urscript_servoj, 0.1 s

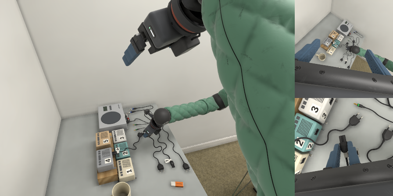R joints 12 31 -25 110 7 -95 66, 715 -331 104, 36 -31 -88, -63 -77 1, 19. L joints 69 31 -36 117 -100 86 19, 723 28 724, 36 -69 -63, -84 -54 12, 110. Torso joints 890. Camera 757 390 840, -6 -83 -55, -100 8 -1
servoj([0.2180, 0.5430, -0.4311, 1.9176, 0.1285, -1.6649, 1.1575]) # right
rq_move(211) # right
servoj([1.2076, 0.5402, -0.6209, 2.0367, -1.7457, 1.4958, 0.3257]) # left
rq_move(0) # left
set_torso([0.890])

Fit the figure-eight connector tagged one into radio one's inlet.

servoj([0.2263, 0.5494, -0.4745, 1.9341, 0.1578, -1.6043, 1.0672]) # right
rq_move(255) # right
